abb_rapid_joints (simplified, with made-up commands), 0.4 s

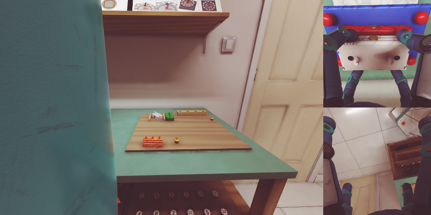R joints 21 146 6 100 -30 102 106, 273 -390 1247, 0 0 -100, 0 100 0, 126, tips 0 -73 123, 72 0 123, 0 72 123, -72 0 123. L joints 73 142 -112 78 123 -71 -47, 18 779 954, 0 0 -100, -97 -22 0, 70, tips 0 42 123, 41 0 123, 0 -41 123, -40 0 123. Torso joints 398. Base. Head 60 16. Camera 124 80 1037, 49 83 -27, 86 -51 0
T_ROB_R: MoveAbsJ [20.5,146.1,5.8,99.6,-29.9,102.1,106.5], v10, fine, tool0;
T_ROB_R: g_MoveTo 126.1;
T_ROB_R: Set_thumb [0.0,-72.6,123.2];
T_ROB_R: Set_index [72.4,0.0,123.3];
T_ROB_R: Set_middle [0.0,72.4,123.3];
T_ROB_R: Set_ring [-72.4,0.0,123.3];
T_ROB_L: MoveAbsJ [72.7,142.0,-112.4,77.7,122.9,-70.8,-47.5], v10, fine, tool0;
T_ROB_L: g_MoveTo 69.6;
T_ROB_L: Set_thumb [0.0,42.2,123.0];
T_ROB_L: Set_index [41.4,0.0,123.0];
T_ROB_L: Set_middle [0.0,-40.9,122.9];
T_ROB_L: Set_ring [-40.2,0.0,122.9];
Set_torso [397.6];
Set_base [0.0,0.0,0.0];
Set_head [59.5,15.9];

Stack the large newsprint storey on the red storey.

T_ROB_R: Set_ring [-72.3,0.0,123.3];
T_ROB_L: MoveAbsJ [73.5,141.5,-114.4,77.8,123.0,-69.2,-47.5], v30, fine, tool0;
T_ROB_L: g_MoveTo 55.0;
T_ROB_L: Set_thumb [0.0,30.6,121.2];
T_ROB_L: Set_index [24.4,2.0,120.0];
T_ROB_L: Set_middle [1.0,-24.8,119.9];
T_ROB_L: Set_ring [-24.2,2.0,119.9];
Set_base [-0.1,0.0,0.0];
Set_head [59.4,16.0];
